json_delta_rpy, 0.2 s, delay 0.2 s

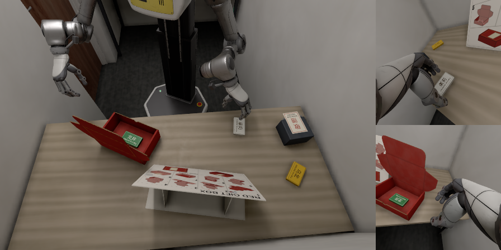R 543 -161 229, -2 34 -94, 100 5 -1, 49, tips 13 18 134, 25 84 136, 6 83 135, -11 84 131. L 330 493 125, 7 -3 -100, -21 -98 2, 76, tips 11 -5 134, 25 -97 135, 7 -97 135, -11 -98 131. Base. Camera 870 498 899, -44 -19 -88, -39 92 -1

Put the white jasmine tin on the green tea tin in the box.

{"left": {"position": {"x": 0.5, "y": 18.9, "z": -23.9}, "rotation": {"roll": 0.0, "pitch": -0.3, "yaw": 9.1}}}
